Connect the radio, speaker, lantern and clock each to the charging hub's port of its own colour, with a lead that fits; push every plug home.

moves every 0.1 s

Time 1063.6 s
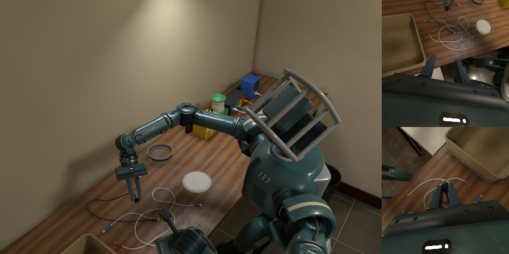C536 R454730450519576438404500471015e498692536 L488707395472574561591500542044e564687320

R489487487498518500500
R489487488498517500500
R490488490499516500500
R492491492499513500500
R495494495499508500500
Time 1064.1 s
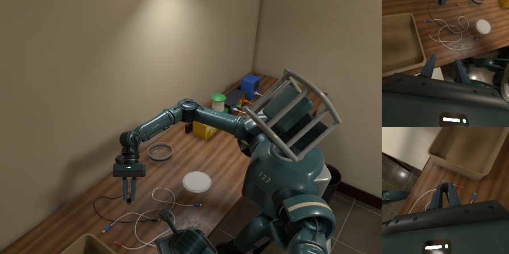C536 R449725444501575433400500498015e499687538 L488707395472574561591500542044e564687320

R497497498
R499499499500501500500
hold
R501500500
B500500499
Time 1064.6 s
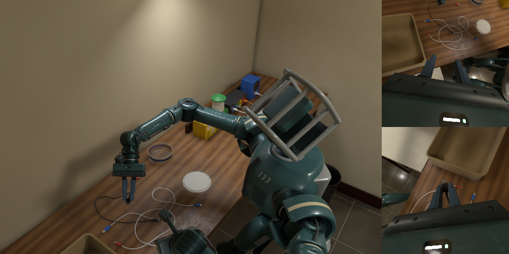C536 R449724444499574433400500501015e499687538 L488707395472574561591500542044e564687320

B501501493
B504504483
B508508470
B511511457
B513514447
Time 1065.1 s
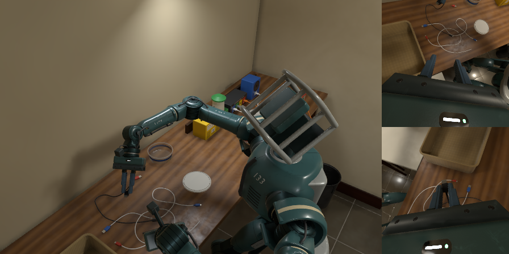C536 R445724455492574434401500512015e504687542 L479707402479574564595500532044e550687320

B515516438
B517517432
B518518428
B518518425
B519518424
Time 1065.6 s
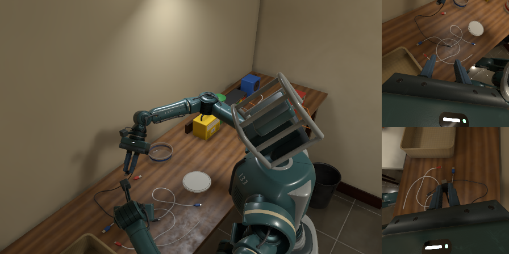C536 R442724483475574438407500538015e521687551 L461707423497574567600500505044e508687325

B519518426
B517517431
B515516437
B513514445
B511511455
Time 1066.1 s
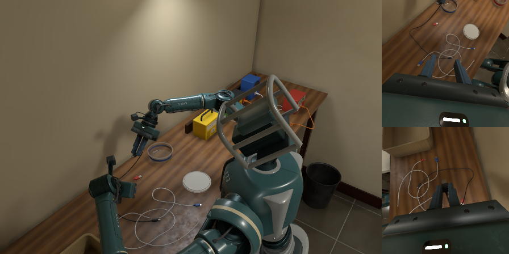C536 R445724508461574446419500559015e540687556 L449707445513574566598500481044e470687340

B508508467
B505505479
hold
hold
hold
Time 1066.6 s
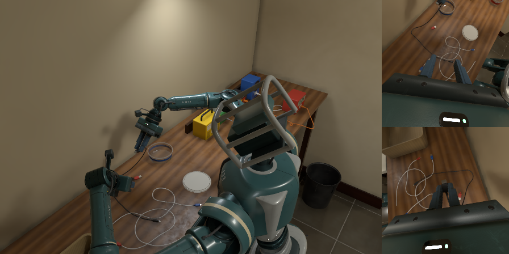C536 R447724514458574448422500563015e545687556 L448707451516574565597500476044e461687345

hold
hold
L501503502500503500500
L503507505499507500500
L504512509499511500500
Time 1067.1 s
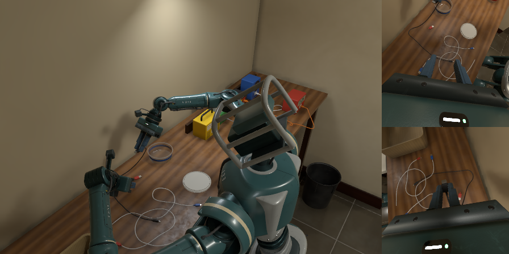C536 R447724513458574448422500563015e545687556 L449709452521575563595500470044e460687347

L505515511499514501500
L506517512499516501500
L507518513498517501500
L506518513498518501500
L506518512499518501500
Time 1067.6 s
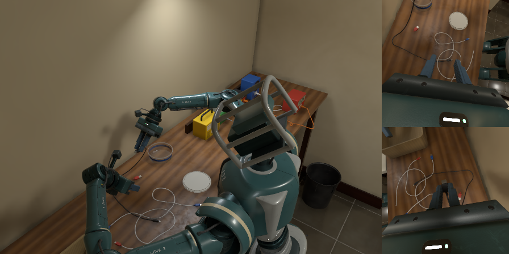C536 R447724514458574448422500563015e545687556 L452719459538577552581500441044e453689358

L506518512499517501500
L506518512499517502500
L506519511499517502500
L506521510499517501500e492505526
L506523508499517500500e494504523
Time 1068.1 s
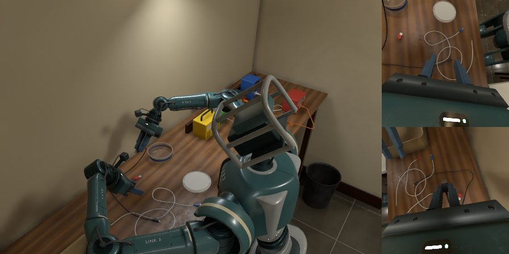C536 R447724514458574448422500563015e545687556 L455729465551578536558500418044e448692371

L506525505500517500500e495508521
L506529502500517500500
L507532500501517499500
L507533498501517499500
L507534497500517499500
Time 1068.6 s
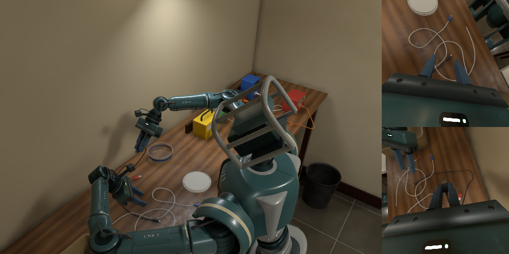C536 R447724514458574448422500563015e545687556 L458746465561577518528500404044e446699382

L506532498500516498500
L505529498500515498500
L504522498500511499500
L503515499500507500500
L501507500500504500500
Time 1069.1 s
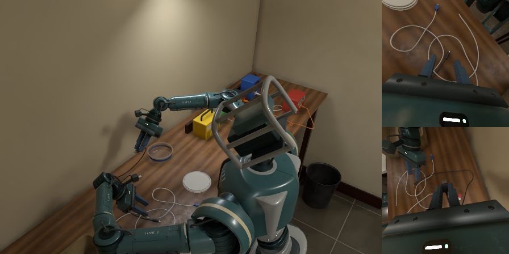C536 R447724514458574448422500563015e545687556 L461758464566575504507500400044e446706390

L500502500500501500500
hold
hold
hold
L503502499500503500500
L506505498500506500500
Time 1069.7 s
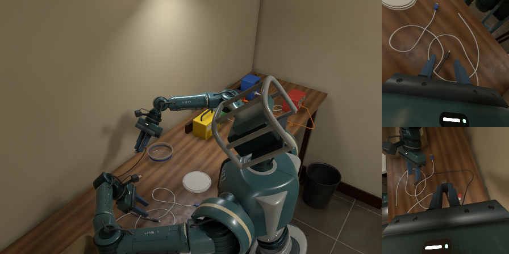C536 R447724514458574448422500563015e545687556 L461758464566575503505500400044e446707391

L509509497500510500500
L511511497500513500500
L513513497500515500500e501502515
L513514496500516500500
L510516497500513500500
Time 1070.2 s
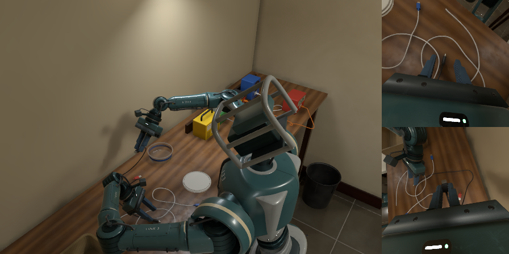C536 R447724514458574448422500563015e545687556 L467764462565575487481500402044e446709397

L508519498500509500500
L504517499
L501513499
L500507499
L500502500
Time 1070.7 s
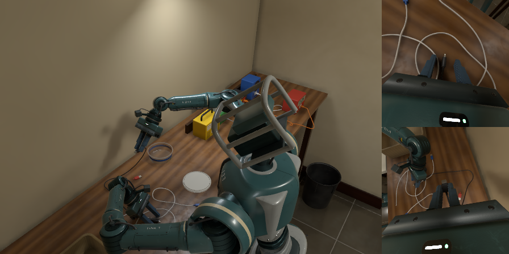C536 R447724514458574448422500563015e545687556 L469772462563575482473500404044e447712400

hold
hold
L500500501500500500460
L499499501500500500460
L499499501501500500460
hold
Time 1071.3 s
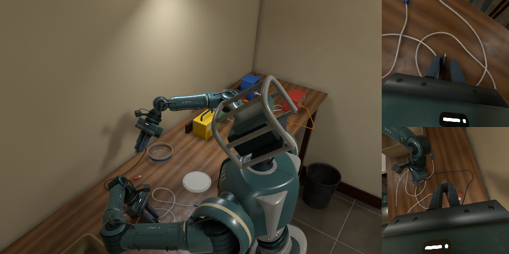C536 R447724514458574448422500563015e545687556 L469772462563575482473500404022e447712400

hold
hold
hold
R501490501500501500500 L498490501
R502479502500502500500 L494478502
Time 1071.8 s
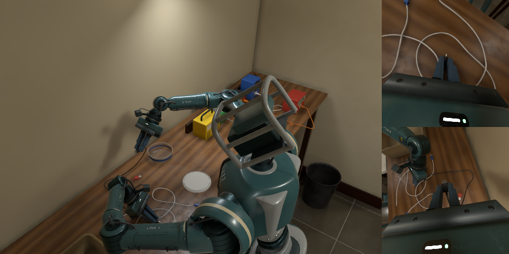C536 R447723514458574448422500563015e545686556 L468770462564575482473500404009e447712400

R503466504500504500500 L490464503500499501500
R504458506499505500500 L487455504499497501500
R506455508499508500500 L485451506500491500500
R508455511500510501500 L484452508500486501500e497475492
R509457512500512501500 L483454508500483501500
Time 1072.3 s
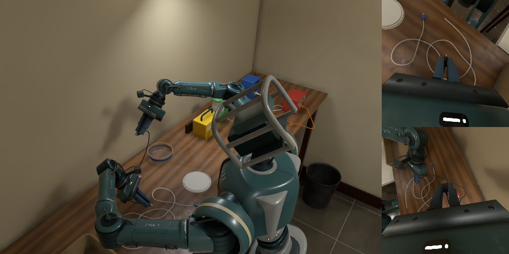C536 R450701518451574454431500573015e550676557 L461747465564576490485500401009e446700398

R509461513499512500500 L483457508500482502500
R509463513499512500500 L484459508500482502500
R508463513499512501500e515480498 L484459507500482501500
R509466512500511501500 L484461506500481501500
R509471512500511501500 L485466504500481501500
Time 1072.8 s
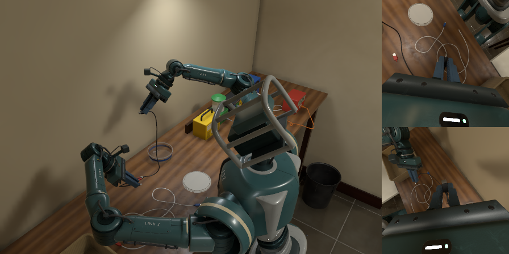C536 R455681525441573465449500586015e558666556 L452724469561578512520500402009e445690392

R508479512500510501500 L486471503500482500500
R507486511499509500500 L488477501500482500500
R506493510499509500500 L489482498501481500500e502490480
R506497509500509501500 L490486496501481499500e503492477
R506500508500508501500 L491487496501482498500
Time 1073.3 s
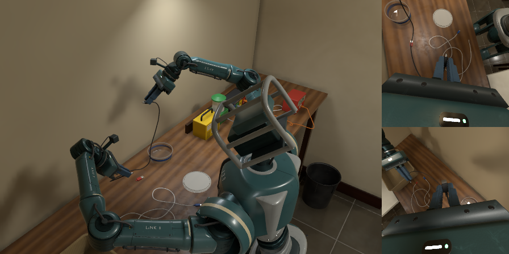C536 R458674531434571476466500594015e564662556 L446712469553578533553500415009e446685383

R506500509500508500500 L491487496501482499500
R506500510500508500500 L490488496501481499500
R507500509500508500500 L490488495501481499500
R507500509500508501500 L490487495501482499500
R506500509500508501500 L490488496501482499500
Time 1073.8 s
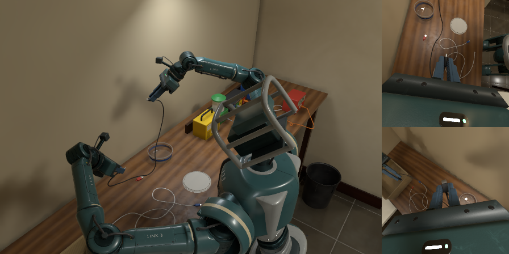C536 R462674536431571486481500598015e569662557 L441705466540576551579500438009e449683372

R506500509500508500500 L489488496501481499500
R507500509500508500500 L489487495502481499500
R507500509500508500500 L489488494502482500500
R507500510500508500500e510495499 L489488494501482500500
R507500510500508500500 L489488494501482499500
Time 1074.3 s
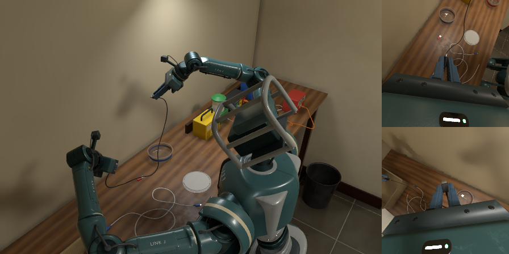C536 R465674541429570497496500600015e574660558 L435699464520574564595500470009e452681362

R506499509500508501500 L489487494501482500500
R506500509500508501500 L489488494501481500500
R507500509500508501500 L489488494502481500500e508491488
R507500509500509500500 L489488494502482500500
R507500509500508500500 L489487493501482500500
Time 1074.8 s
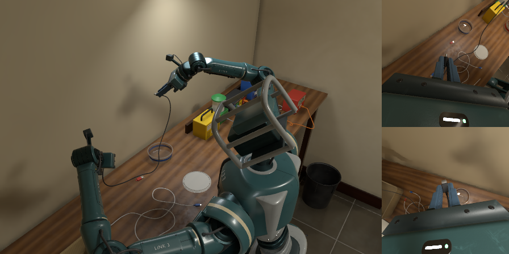C536 R469673546428569508512500599015e579660558 L429692460497572569600500504009e456677356

R507500509500508500500 L489488493501481500500
R507500510500508500500 L489487493501481500500
R507500509500508500500 L489487492501481501500
R507500509500508501500 L489488492501482501500
R508500509501508501500 L489488492501482500500
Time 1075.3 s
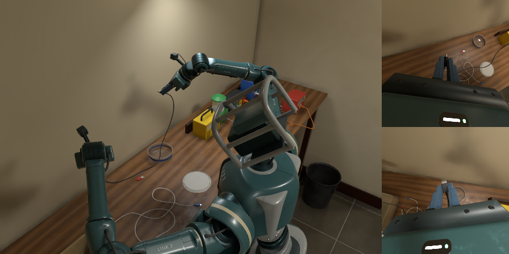C536 R473673551429568519526500596015e582659558 L423685456472570565592501539009e459674353

R508500509500508500500 L489488492501481500500
R507500509500509500500 L489488492501481501500
R507500510500509500500 L489488492501482501500
R507500509500508500500 L490488492501482501500
R507500509500508501500 L490488491501481501500
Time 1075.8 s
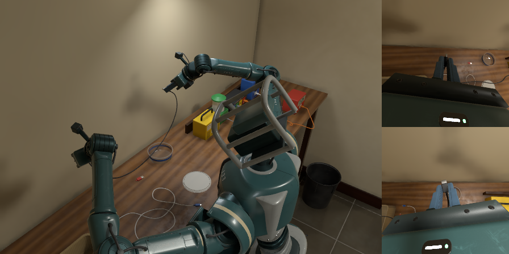C536 R477673556433568530541500591015e584659557 L417679452450568553573500568009e460669354

R508501509501508501500 L490488491501482501500e503486506
R507500508501507500500 L491489492501484501500
R505500506500505500500 L494491494500487501500
R503500504500504500500 L496495496500492501500
L498498498500496500500
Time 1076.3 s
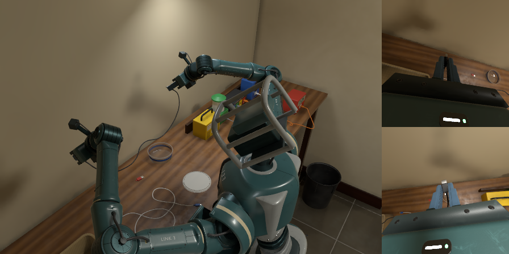C536 R480673560436567538552500586015e585659557 L413673448436567539553500585009e460664357

hold
hold
hold
hold
hold
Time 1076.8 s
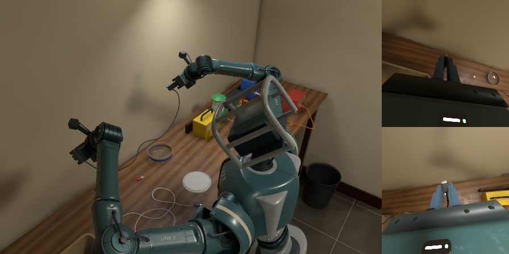C536 R480673560436567539552500585015e585659557 L413673448436567538551500586009e460664358

hold
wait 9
B500499500
B500497499
B500493498
B500490498
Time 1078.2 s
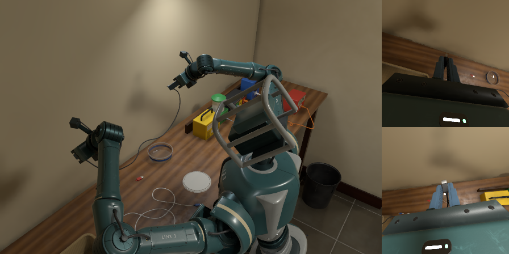C536 R481673562437567539552500585015e586659558 L414673450436567539552500585009e461664359

B499487497
B499484496
B499481495
B500478494
B500476494
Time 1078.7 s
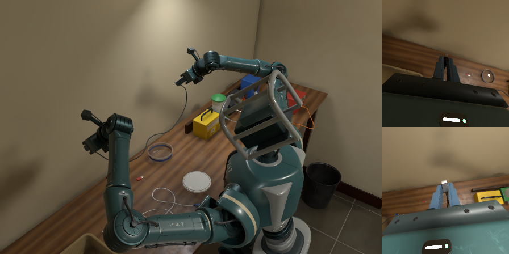C536 R489673572437567540554500584015e593659565 L420673461437567540553500585009e465664369

B499473493
B499471492
B499469492
B499467492
B499465491
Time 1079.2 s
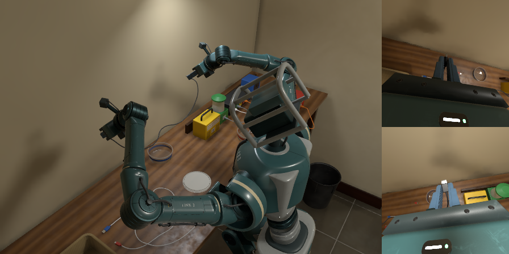C536 R503673588439567542556500583015e606659578 L430673479438567541556500583009e472664385

B499464490
B499463490
B498462490
B498461490
B499461490
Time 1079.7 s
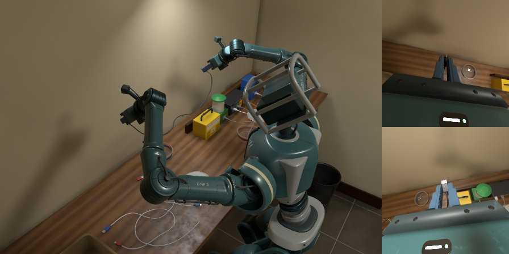C536 R520673607440567544559500580015e623659593 L443673502440567544559500581009e482664406

B499461490
B499461490
B499461490
B499462490
B498463490
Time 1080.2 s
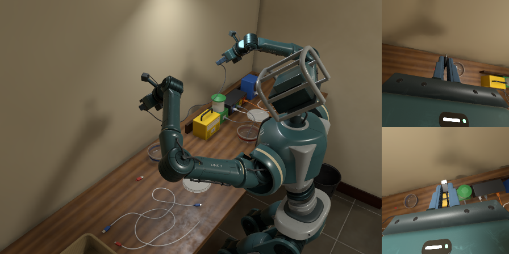C536 R538673627442567547562500578015e641659609 L457673524442567546562500578009e492664426

B498464491
B499466492
B499468492
B499470492
B499472492
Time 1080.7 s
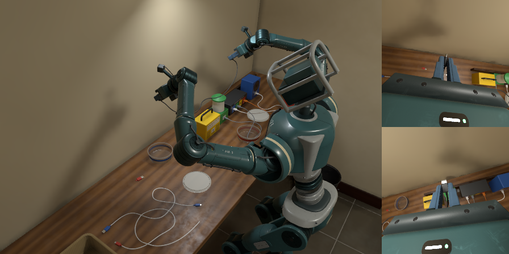C536 R555673642443567548565500576015e657659621 L470673542443567548564500576009e502664444

B499474493
B500476494
B500479495
B500482495
B499485496
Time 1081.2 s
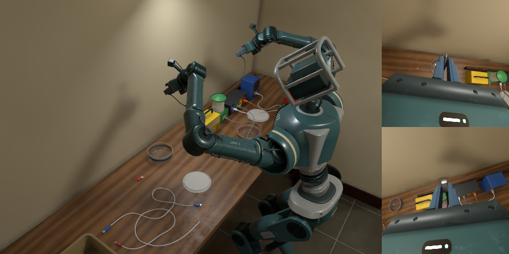C536 R565673652444567550566500575015e668659630 L479673554444567549566500575009e509664456

B499488497
B500491498
B500495498
hold
hold
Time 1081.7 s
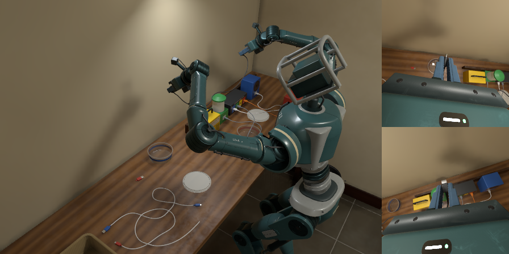C536 R569673655445567550567500574015e671659632 L482673557444567549567500575009e512664460

hold
hold
hold
hold
R503509503499500499500 L507497506500499500500
R507520507499499498500 L516494513
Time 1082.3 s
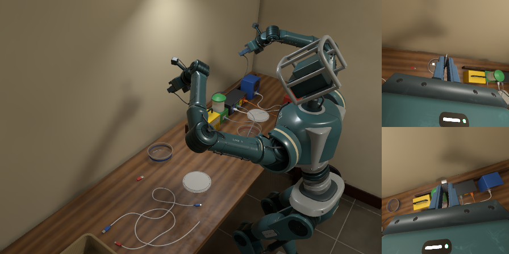C536 R569674655445567550567500574015e672659632 L482673557444567549566500575009e512663461

R513534511498498498500 L527491521500498501500
R516543514497498497500 L534488527501496501500
R518548516496498496500 L539486530501496500500
R518549516496498496500e518522503 L540486532500496500500e513473537
R518549515497498496500 L539487531500496501500e517473538
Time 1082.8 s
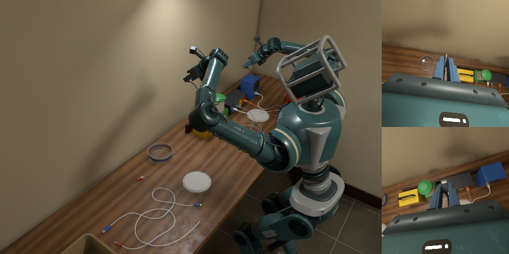C536 R577697662448573544564500577015e680671635 L501667572441566546561500579009e515652477

R518549515497498496500 L539486531501496501500e519476538
R518551516497498496500 L540486531501496500500e522478539
R518550516497498496500 L539487530500496500500
R516549514497499496500 L535489527501497501500
R513549513498499497500 L530490524501498501500
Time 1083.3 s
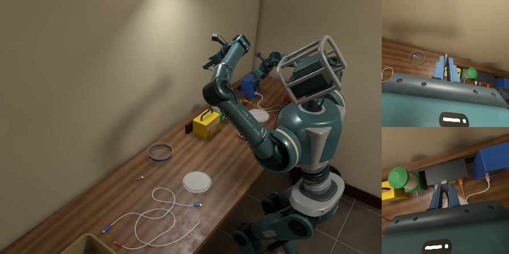C536 R587725671452579537561500579015e687682635 L522660588436565542555500583009e527640497

R509548511499499498500 L522493518501498500500
R505548508499499498500 L516497512500498500500
R501546506 L508500506
R498545505 L503502503
R497543503 L500503501
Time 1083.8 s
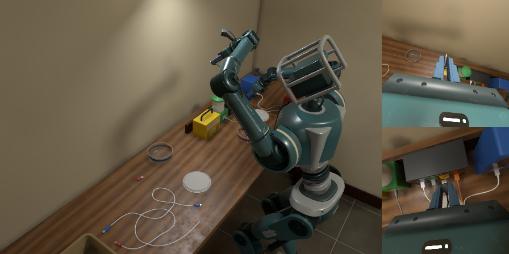C536 R588750675453581535560500580015e685688637 L529658594435564541553500585009e533638505

R497540503 L500504500
R498531503e492510504
R498522502e494510503 L500502500
R499511500
hold
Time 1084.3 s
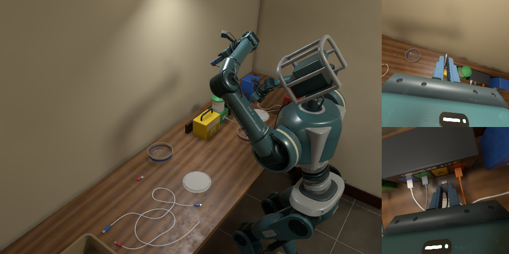C536 R587766676453581535560500580015e681693639 L529659594435564541553500585009e533638505

R500500500
hold
hold
R496500502
R492499503
R490499504500500499500
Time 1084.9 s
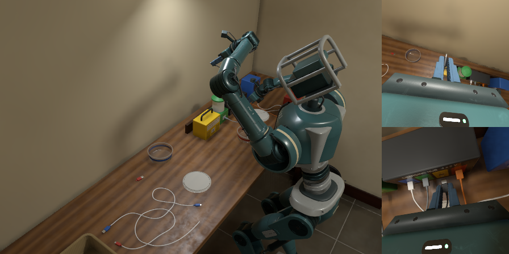C536 R585765676453581535560500580015e679693640 L529659594435564541553500585009e533638505

R492500504
R495500502
hold
hold
R498500501
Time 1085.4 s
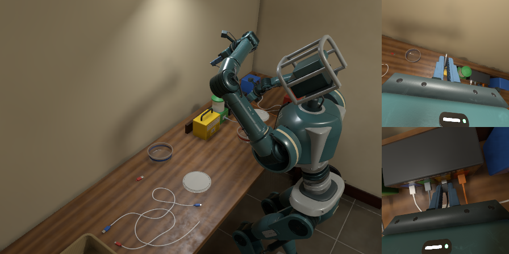C536 R583765678454581535560500580015e677692640 L529659594435564541553500585009e533638505

R496500502
R496500503
R497500503
R496500503 L500500500
R495500503
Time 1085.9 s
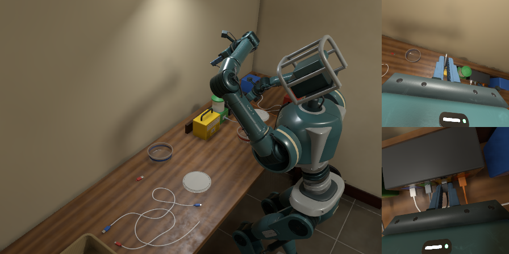C536 R582765678454582535560500580015e675692641 L529659594435564541553500585009e533638505

R496500503
hold
hold
R494500505
R491500507
R489500507
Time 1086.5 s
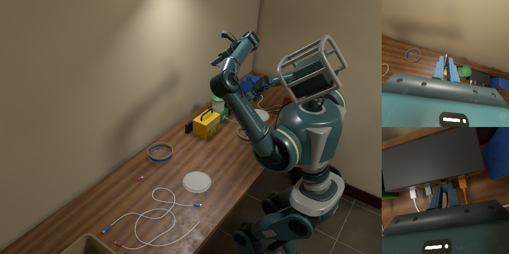C536 R581765679455582534560500580015e673692641 L529659594435564541553500585009e533638505

R490500507
R490500507501499502500
hold
hold
R493500505
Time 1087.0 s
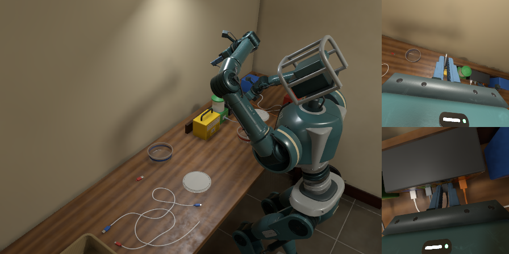C536 R581765679456583534560500580015e672692641 L530659594435564541553500585009e533638505

R496500503
R499500501
R501500500
hold
hold
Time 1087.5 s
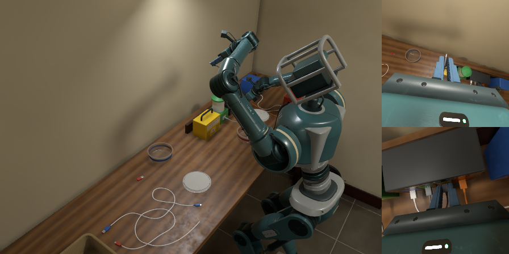C536 R581765679453582535559500580015e674693641 L529659594435564541553500585009e533638505

hold
hold
R501500499
hold
R502500499
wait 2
R502500499500500500514
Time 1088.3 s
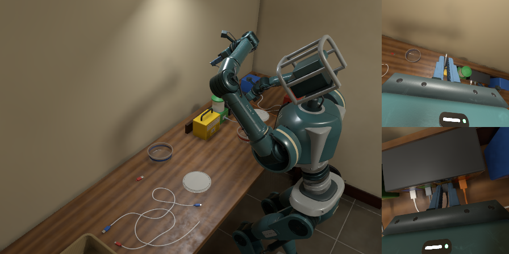C536 R581765679453581535559500580015e674693641 L529659594435564541553500585009e533638505

R502500499500500500513
hold
hold
hold
R501493499
R503483498
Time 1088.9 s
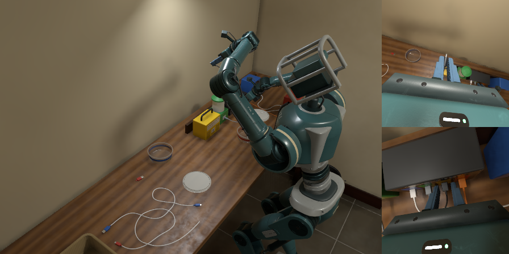C536 R581764679453581535559500580028e675693641 L529659594435564541553500585009e533638505

R504470496e512491496
R505458494e513488495
R506450495e515489494
R507447495e513488494
R507446495499500500500
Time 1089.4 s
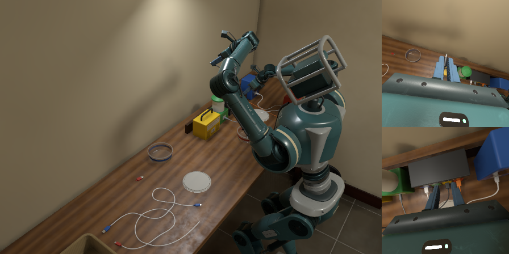C536 R585741677453581535560500580028e683687638 L529659594435564541553500585009e533639505

R506446494
R504448494500499500500 L501501500
R500452492500497501500 L502501501
R492466488500493501500 L506504502499501499500
R483485485500487500500 L511509504499502497500
